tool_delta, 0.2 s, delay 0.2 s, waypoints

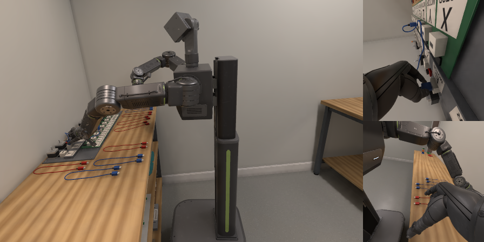R -228 329 1185, 45 88 -18, -36 -1 -93, 60, tips 13 -11 103, 13 88 104, 5 36 63, -8 33 56, -18 32 50. L -631 481 1042, -82 57 -6, 16 13 -98, 4, tips 8 -28 103, 13 -51 105, 5 -38 53, -8 -36 47, -19 -35 43. Base. Camera 526, -2 36 93, 100 6 0

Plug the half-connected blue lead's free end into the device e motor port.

R500501500500500501501t500500500i500501500m500500500r500501500l501500501 L498501499500500500496t508469485i507532482m500500500r500500500l501500500 B500500500
